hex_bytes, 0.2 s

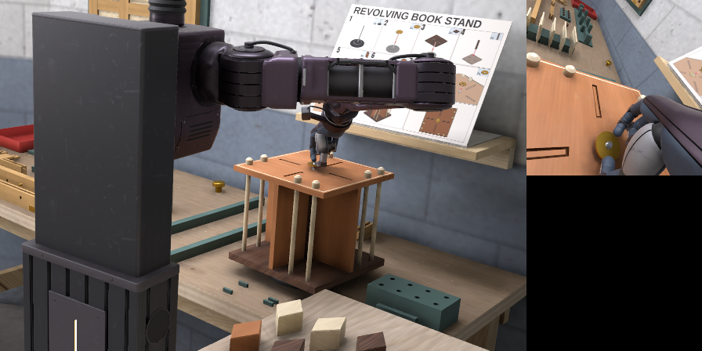R 144 439 1667, -6 100 0, -18 -2 98, 17, tips 13 17 91, 15 56 92, 5 38 55, -8 36 48, -18 35 44. Base. Camera 696, 2 27 96, 100 -6 0

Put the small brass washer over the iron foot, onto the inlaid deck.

7FA80081F800800800FB1800800800800800800800800800800800800800800800800800800
